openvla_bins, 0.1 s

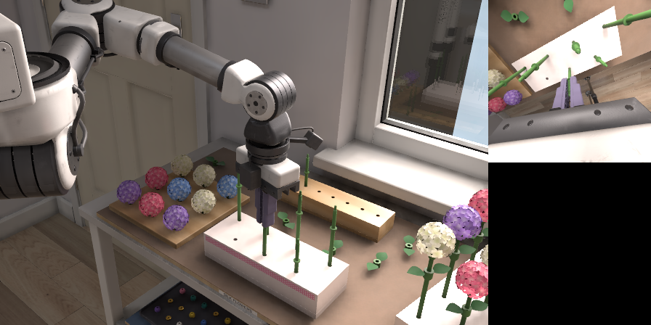R 37 95 882, 0 87 49, 60 39 -70, 5. Base. Camera 1408, 0 -88 -48

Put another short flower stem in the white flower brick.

128 129 128 128 128 128 0 128 128 128
